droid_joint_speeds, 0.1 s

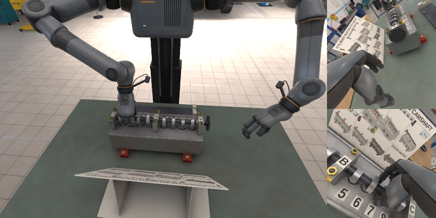R joints 65 60 -89 115 -133 61 -97, 422 -105 161, -24 1 -97, 97 0 -24, 20, tips 17 21 124, 26 71 125, 6 44 75, -13 40 67. L joints 65 90 -116 85 -9 42 62, 469 409 182, -1 0 -100, -41 91 0, 72, tips 17 -2 124, 28 -91 125, 6 -91 125, -13 -40 66. Torso joints 836. Base. Camera 912 87 704, -72 -8 -69, -9 100 -2

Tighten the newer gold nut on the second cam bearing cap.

[0.00, 0.00, 0.00, 0.00, 0.00, 0.00, 0.00, 0.80, 0.000, 0.000, 0.000, 0.000, 0.000, 0.000, 0.000, 0.000, 0.000, 0.000, 0.000, 0.000, 0.00, 0.00, 0.00, 0.00, 0.00, 0.00, 0.00, 0.25, 0.000, 0.000, 0.000, 0.000, 0.000, 0.000, 0.000, 0.000, 0.000, 0.000, 0.000, 0.000, 0.000, 0.000, 0.000, 0.00]
